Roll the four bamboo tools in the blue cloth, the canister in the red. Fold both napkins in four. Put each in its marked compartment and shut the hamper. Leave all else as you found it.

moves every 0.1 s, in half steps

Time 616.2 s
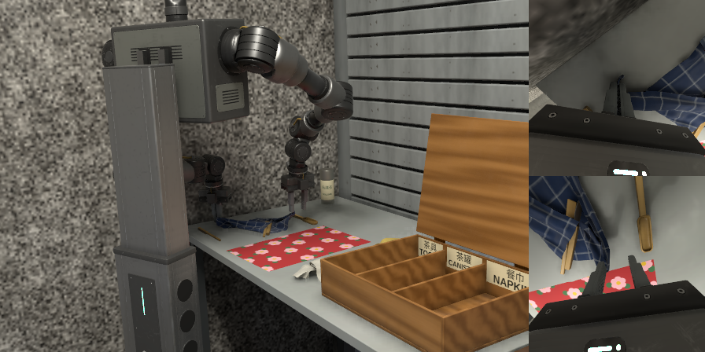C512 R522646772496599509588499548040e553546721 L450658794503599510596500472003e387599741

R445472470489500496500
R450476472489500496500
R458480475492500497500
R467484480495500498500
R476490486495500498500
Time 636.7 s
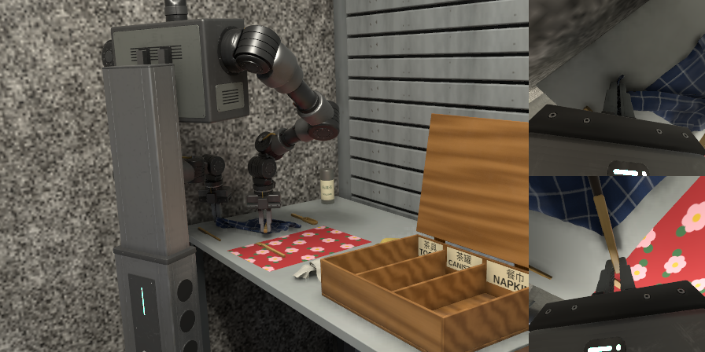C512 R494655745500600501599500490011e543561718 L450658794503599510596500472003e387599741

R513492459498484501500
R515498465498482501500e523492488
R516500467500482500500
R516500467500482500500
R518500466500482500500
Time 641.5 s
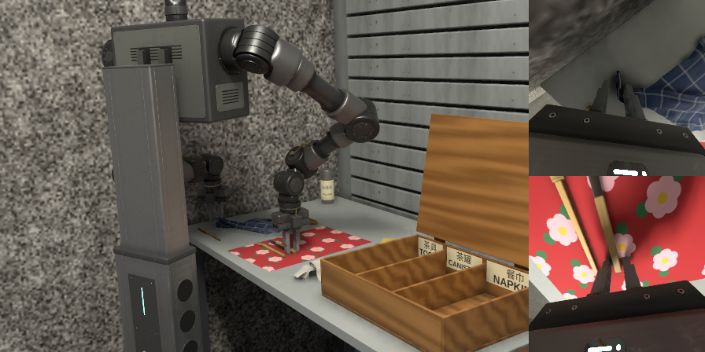C512 R513660705500600500588500548022e566559690 L449657794503599510596500472026e386599740

L492488501
L496490500
L497496499
hold
hold
hold
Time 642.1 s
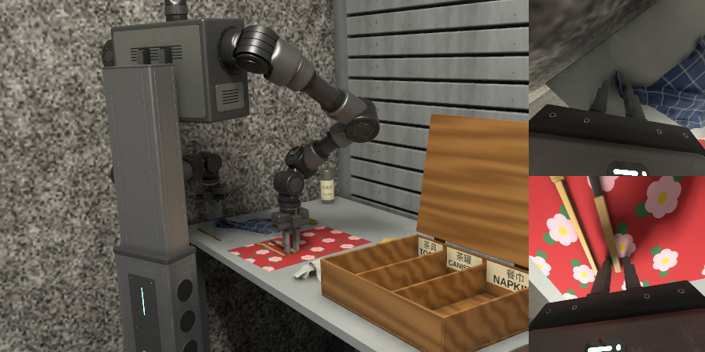C512 R513660705500600500588500548022e566559690 L447656794503599510596500472026e385599740

R501486502500500500516 L504482500500500500512
R501470506 L512462501
R500454515 L522452505499492498500
R503450527 L530456508499482498500
R506460543503498501500 L535474511498474501500
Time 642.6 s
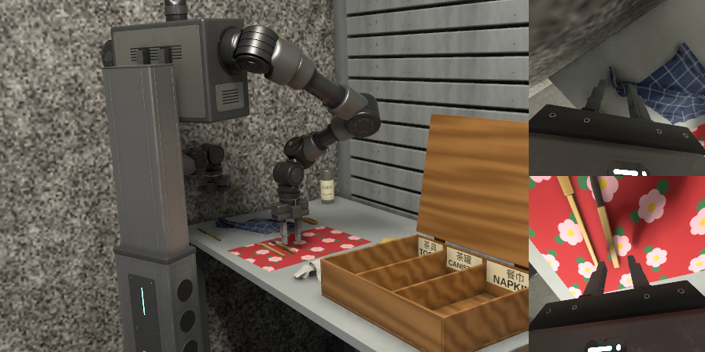C512 R513654707500600500588500548038e568554693 L450648795503599510597499475038e387599743

R508476558503496501500 L534492513498472501500
R509490564503496501500e497478537 L534500511498470501500
R508496567503496503500 L534502511499470498500
R508498567503496503500 L534502511499470498500
R508498567503496503500 L534502511500472500500
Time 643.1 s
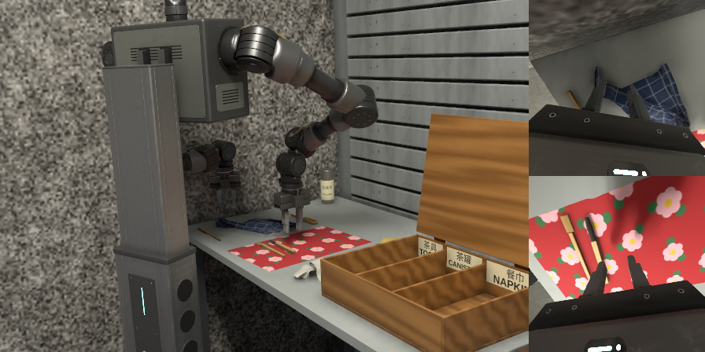C512 R515649724498600503586500551038e567549701 L460646798500600509600499504038e395598751

R507498565503496503500 L533502510500472500500
R508498567503496503500 L532502512498472501500
R508498567503496503500 L532502512497472499500
R510498566504496500500 L534502511499470498500
R510498566504496500500e486486533 L533502510500470500500
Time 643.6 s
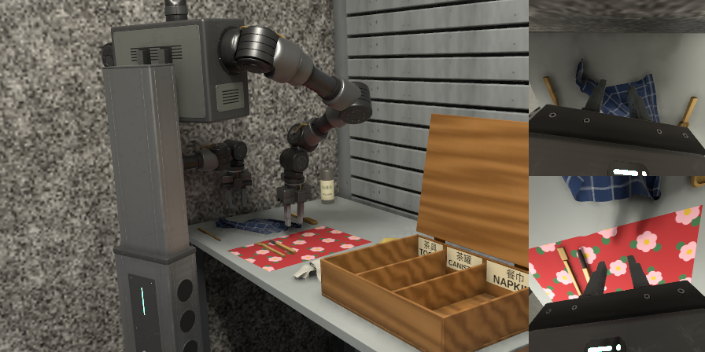C512 R517649742496600506584500554038e564547707 L469647801498600508595500530038e404596756

R508498567503496503500 L534500511500472500500
R509498568503496503500 L532502512499472498500
R509498564503496503500 L532502512499472498500
R508498567505496502500 L534502511500470500500
R509498564505496502500 L533502510498472501500
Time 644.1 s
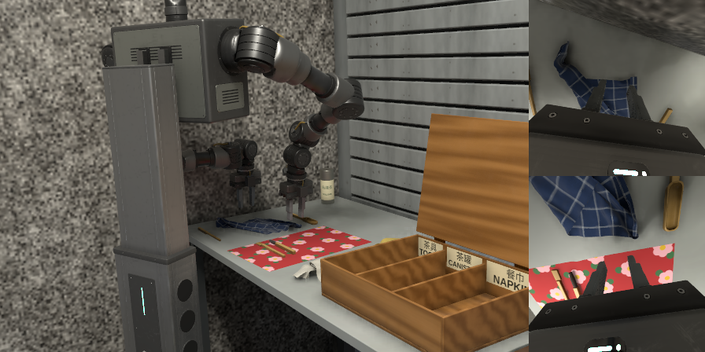C512 R519648757493599508582501557038e559545715 L476648804497600507586499551038e415593760

R507498560504496500500 L528502509498474501500
R506498552503496501500 L526500508500478500500
R505498540 L518500507500482500500
R503498527503498501500 L515500504499488498500
R501498513
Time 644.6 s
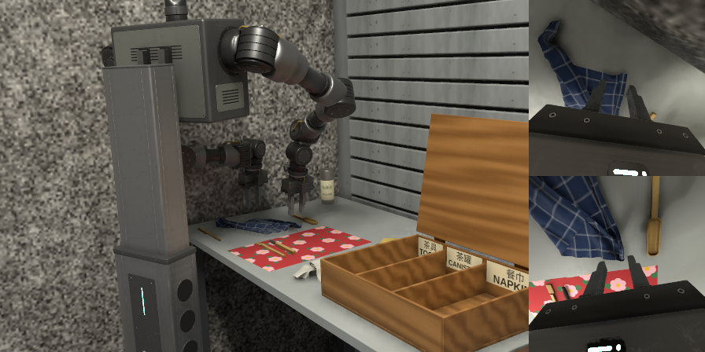C512 R521648771492599511580500559038e554544721 L483648806495600505573500568038e423590762

L502498499502498499500
R500500500 L500498500
R500500500
hold
hold
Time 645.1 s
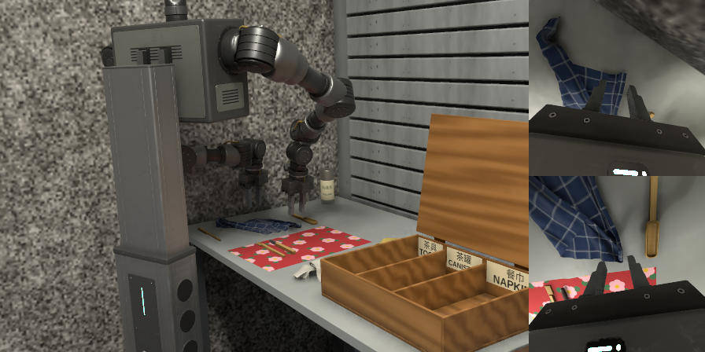C512 R521648772492599512580500560038e554544721 L483648806495600505573500569038e423590761

R500506500499500498497 L500506500
R498512501497500499500 L503512501497500499500
R496520502497500499500 L503520503
R499522503497500497500e478508514 L507522506
R499526503497500497500e476508515 L507526506499500498500
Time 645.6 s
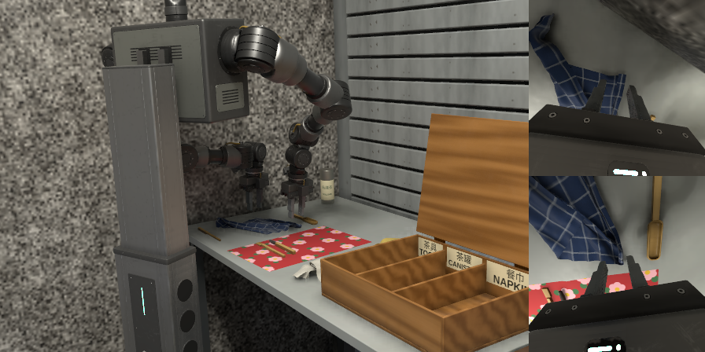C512 R521651772492599510580500560035e551546723 L484651807496600504573500569038e425589761

R497526503497500497500 L506526504498500496500
R498526501497500497500 L503526501
R498524501 L501524502499500498500
R500522500 L501522502
R500520500 L502522499
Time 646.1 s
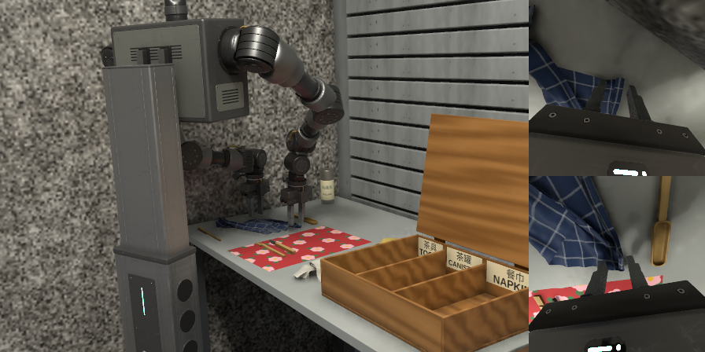C512 R521658773494600507580500560035e545550725 L485658808498600503573500569038e428588759

R500516500 L502516499
R500512500 L500510500
hold
hold
L500500500
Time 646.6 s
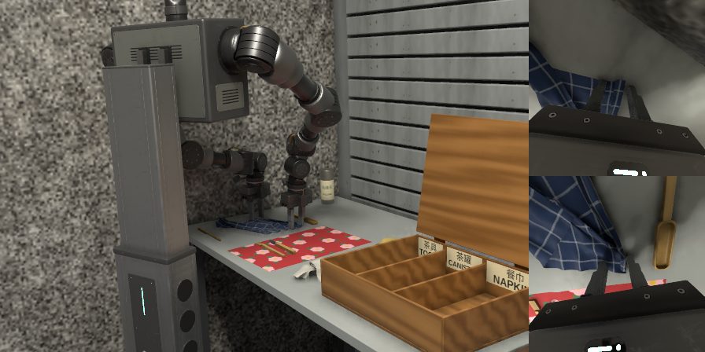C512 R520661772494600507580500560035e544551725 L485661808498600503573500569038e429587759

R500500500
hold
R500500500500500500490 L501500502500500500462
R500500500500500500490 L502500504
R503500501500500500490 L504500505
R503500503500500500490 L504500505
R503500503500500500490 L504500505
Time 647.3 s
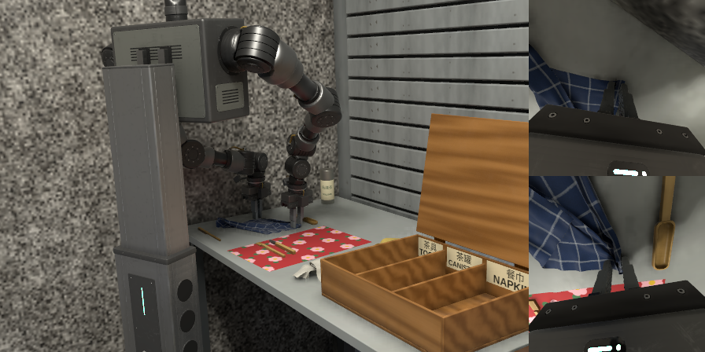C512 R521661773494600507580500560017e544552725 L486661809498600503573500569004e430587760

R503498501500500500491 L504500505
R503500501500500500493 L503504503
R503500503500500500495 L504504505
L504504505
R503502503 L504504505
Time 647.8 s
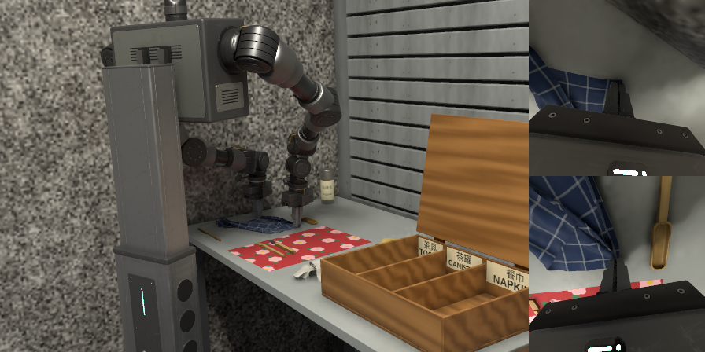C512 R521660773494600507580500560003e544551725 L487660810498600503573500569002e432586761

R503504503
hold
hold
hold
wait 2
R500492500500502500500 L501494502500504500500
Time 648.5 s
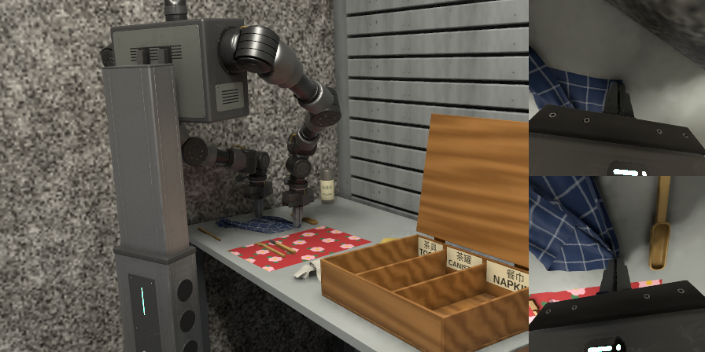C512 R522660774494600507580500560003e544551725 L488661810498600503573500569002e432585761

R497480499500506500500 L501484502502508499500
R495466498503508501500 L498472501503512497500
R491458495503510501500 L498464501503514497500
R491452495503510503500 L497460499503516497500
R490452498503510503500 L500458500503518497500
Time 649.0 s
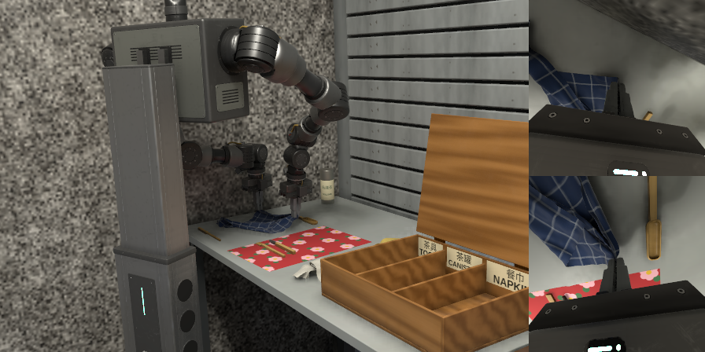C512 R520650773494599510585499553003e550547723 L488652810501600506580496559002e428588761

R495452498503508501500e524472496 L499456503505516496500
R495452498502508499500e522470499 L502454504505516496500
R497452497502506499500e520472500 L502452505504514494500
R495454498502504499500 L502452505506512493500
R497452499502504499500 L506450504505508491500
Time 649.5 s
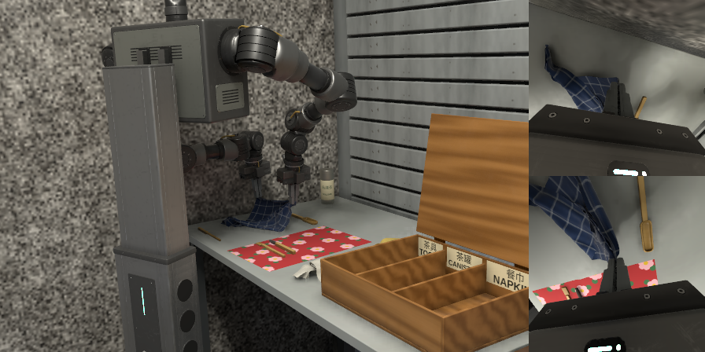C512 R519638773495599513588498548003e556540722 L488640812507599510587489548002e422590761

R499452498501504497500 L509450505505506491500
R500450500503502497500 L508450508505504491500
R500452500502500495500 L508450508507502490500
R500452500502500495500 L510452507507500490500
R500452500502502495500 L511450506506500489500
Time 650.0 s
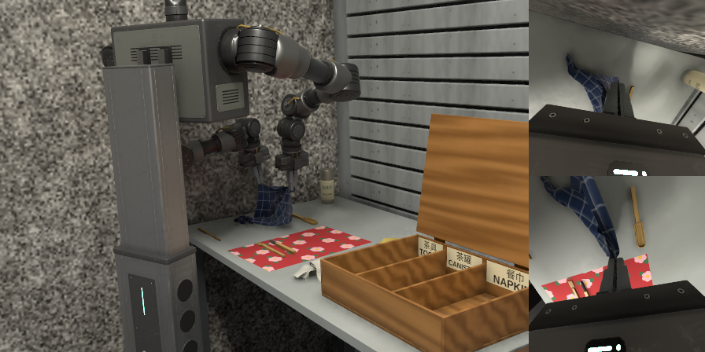C512 R519626772499599515588494547003e559533723 L490628813515598514587480546002e420590763

R503452501502502495500 L511450506506500489500
R504452500502500495500e506462508 L512450508506502489500
R505452502502500495500 L512450508504502489500
R505452502502502495500 L512448508504500489500
R505452502504502494500 L512450508507500490500
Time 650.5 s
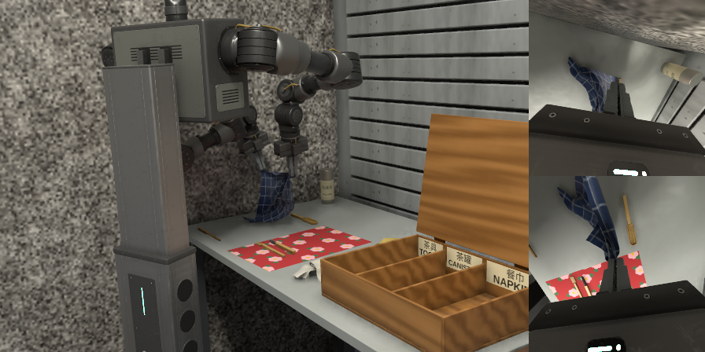C512 R520614773504598517588489546003e561524724 L493615815525595518584470544002e421590764

R507452506504500494500e499450513 L513450510509500490500
R507452506503500492500e497440517 L513450510506500489500
R509452505503502492500e494440516 L515450509506500489500
R509450505503502492500e494442511 L515450509506502489500
R511452504503502492500e492440512 L515452509506502489500
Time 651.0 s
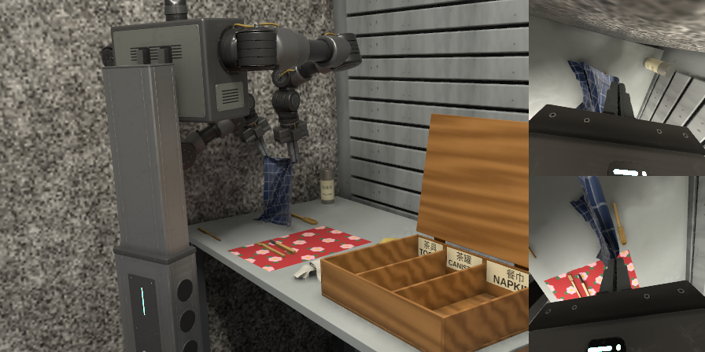C512 R522600774511597521588481544003e560510727 L497601818535591524581458541002e422588766

R511452504503502492500e492444512 L515450509506500489500
R509454505503502492500e492444508 L514452507506500489500
R507456506504500494500e488438508 L514454507506500489500
R506464504504500494500 L511460506505500491500
R506470504 L509470505504500494500
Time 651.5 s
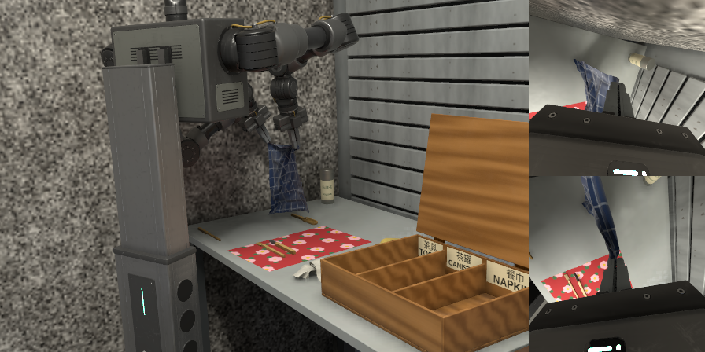C512 R524589775517596524587474543003e558496729 L501589819543586528577449539002e425586768

R505478502501502497500 L506478504502502495500
R504490500501500497500 L505490502
L503496501502500499500
L500500500
hold
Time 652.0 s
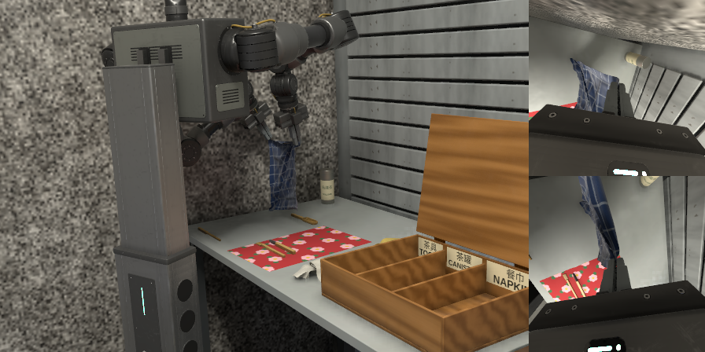C512 R525587776518595525586473543003e557494729 L501587820544585529576447538002e426586768

hold
hold
hold
hold
hold
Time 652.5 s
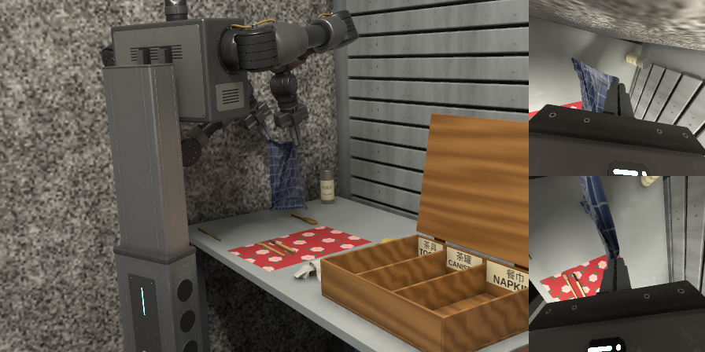C512 R525587776518595525586473543003e557494729 L501587820544585529576447538002e426586768

hold
hold
hold
hold
hold
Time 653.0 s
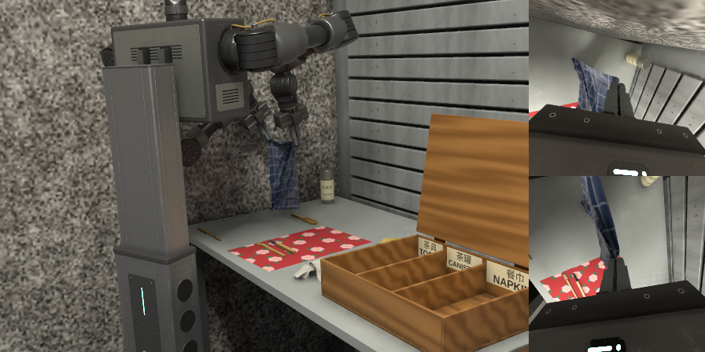C512 R525587776518595525586473543003e557494729 L501587820544585529576447538002e426586768

hold
hold
hold
hold
hold
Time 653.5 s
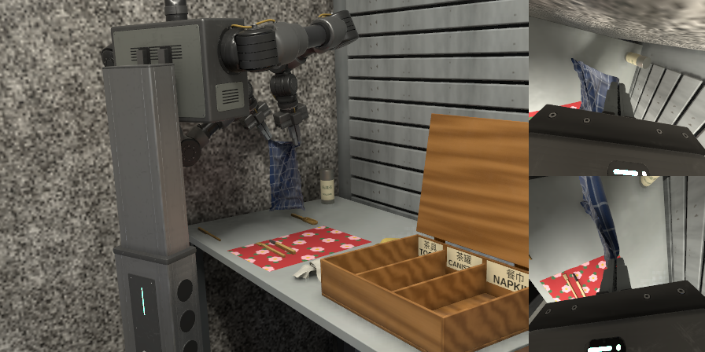C512 R525587776518595525586473543003e557494729 L501587820544585529576447538002e426586768

hold
hold
R508500503 L509500505
R517498510 L517498510
R529498516 L528498514
R533502516 L531500517
